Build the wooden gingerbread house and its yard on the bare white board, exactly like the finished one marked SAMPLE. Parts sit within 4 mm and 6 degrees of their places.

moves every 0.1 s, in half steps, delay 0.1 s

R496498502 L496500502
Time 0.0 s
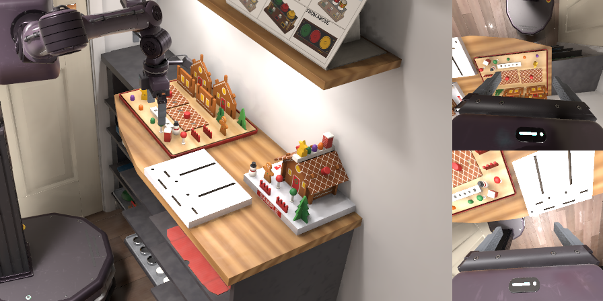C537 R464740614499600500534500406110e417653559 L437719696500600500466500594110e371621736

L504506496
R498498500 L514518488
L528532478
L540544470
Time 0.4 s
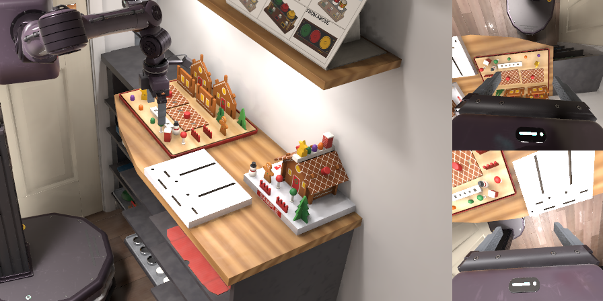C537 R463740614499600500534500406110e417653559 L441723693500600500466500594110e376623733

L542548468
L536544472
L526532480
L514522488
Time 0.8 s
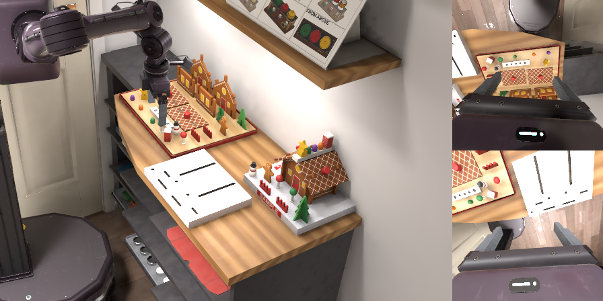C537 R464740614499600500534500406110e417653559 L449733687499600500466500594110e388628727

L506510494500490498500
L502502498500472498500
L498500500500448500500
L498500502498426500500
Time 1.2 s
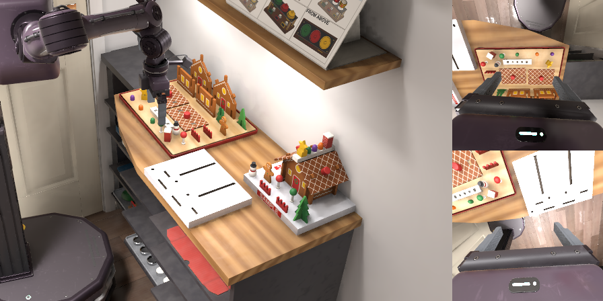C537 R464740614499600500534500406110e417653559 L451734686500600500446500584110e391630727

L498498502500414498500
L496498502500412500500
L496498502500412500500
L496498500500410500500
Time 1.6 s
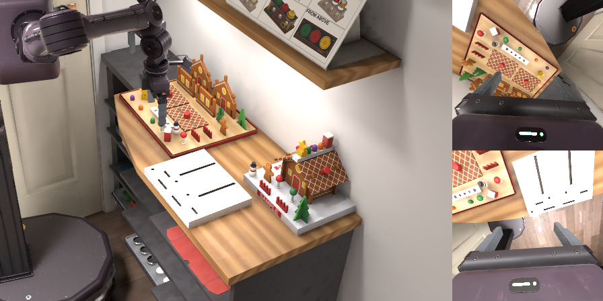C537 R464740614499600500534500406110e417653559 L451734686500600500406500533110e394634733

L498498500500410500500
L498500502500410500500
L496500502500410500500
L496498502500412498500
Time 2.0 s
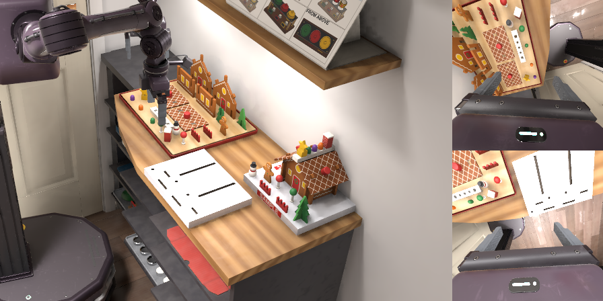C537 R464740614499600500534500406110e417653559 L451734686500600500407499464110e398638737

L496498500500412500500e514516508
L496500500500410500500
L498498500500410500500
L498498502500410500500
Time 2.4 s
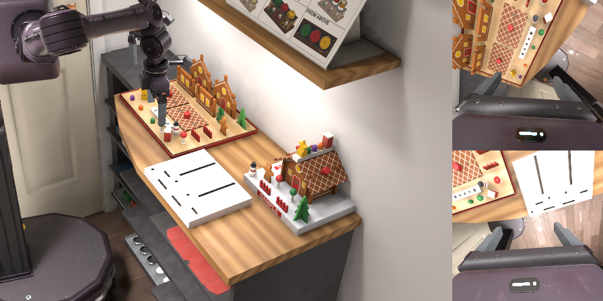C537 R464740614499600500534500406110e417653558 L451734686500600500450500413110e401642740

L496500502500410500500
L496500502500412500500
L496498502500416500500e510512500
L498498502502422500500e500498492
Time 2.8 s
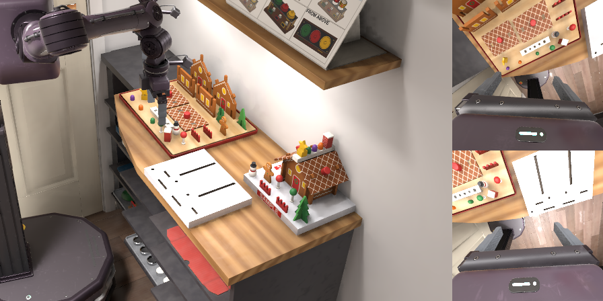C537 R464740614499600500534500406110e417653559 L451734686500600499515500401110e403647743

L496498500500438500500
L496500500500456500500
L496500502500476500500
L498498502500490500500
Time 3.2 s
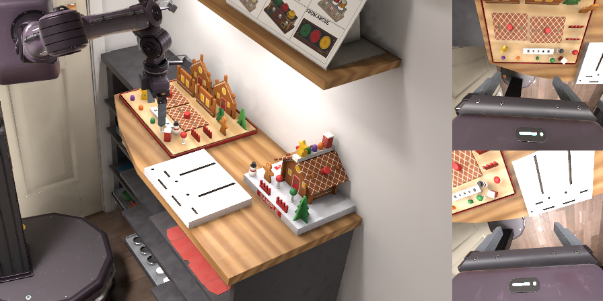C537 R464740614499600500534500406110e417653559 L451734686500600500549500413110e404647743

hold
L496500500
hold
hold
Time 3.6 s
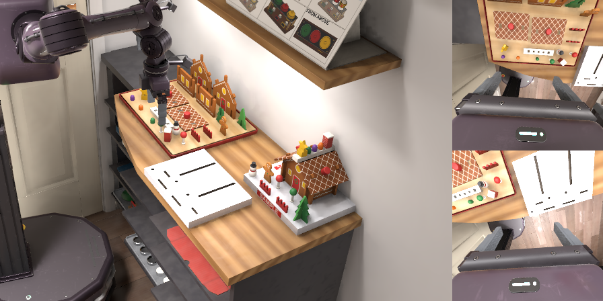C537 R464740614499600500534500406110e417653559 L451734686500600500550500413110e404648743

L496498502
L494498504
hold
hold
L496498500
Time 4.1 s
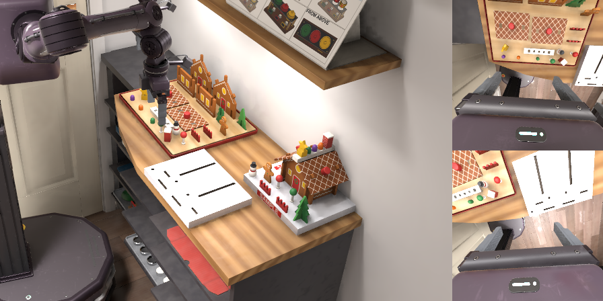C537 R464740614499600500534500406110e417653559 L450734686500600500550500413110e404647743

hold
R498502496
R504512480e496496500
R510522460e486490498
R517528444e484488500
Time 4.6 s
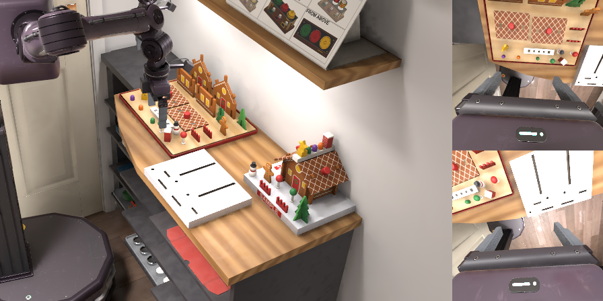C537 R465743609499600500534500406110e415653558 L450734686500600500550500413110e404647743

R517532440e490496498
R514524454
R508514472
hold
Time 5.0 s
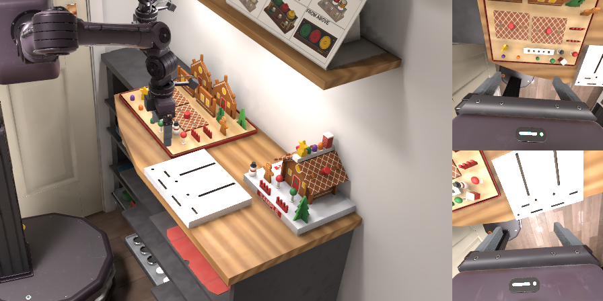C537 R469749599499600500534501406110e413653556 L450734686500600500550500413110e404647743

R496500500
R496498502
hold
hold
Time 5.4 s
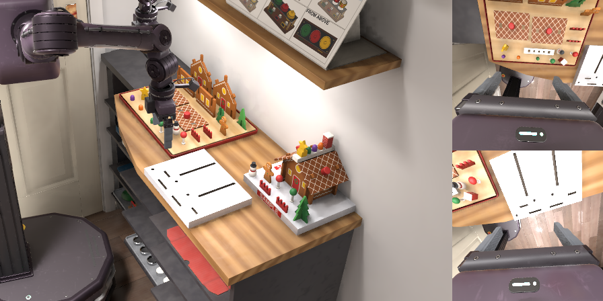C537 R469749599499600500534500406110e413653556 L450734686500600500550500413110e404647743

hold
R494498500
R494496502
hold
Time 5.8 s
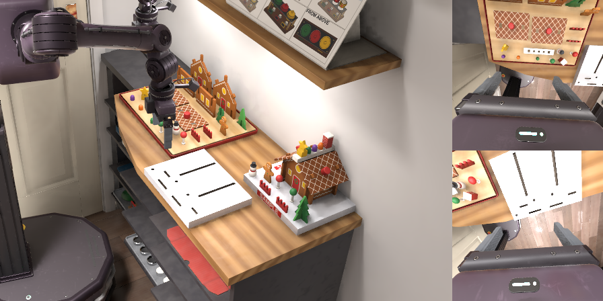C537 R469749599499600500534500406110e413653556 L450734686500600500550500413110e404647743

hold
R496498500
hold
B500498500
B500494501
